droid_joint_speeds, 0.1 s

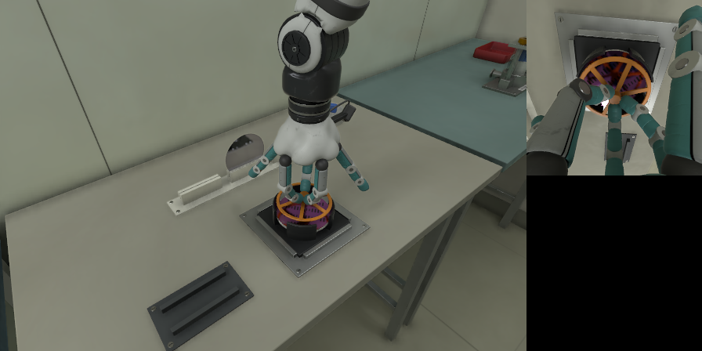R joints -17 42 112 0 26 -116, 517 146 76, 0 0 -100, -69 73 0, 12, tips 0 -13 145, 100 -32 140, 9 11 146, -8 12 146, -100 -32 140. Torso joints 823. Base. Camera 199 421 440, 67 -41 -62, -54 -84 -4

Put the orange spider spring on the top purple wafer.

[-0.01, 0.15, -0.04, 0.00, -0.11, 0.01, 1.00, 0.000, 0.000, 0.000, 0.000, 0.000, 0.000, 0.000, 0.000, 0.000, 0.000, 0.000, 0.000, 0.000, 0.000, 0.000, 0.000, 0.000, 0.000, 0.00]
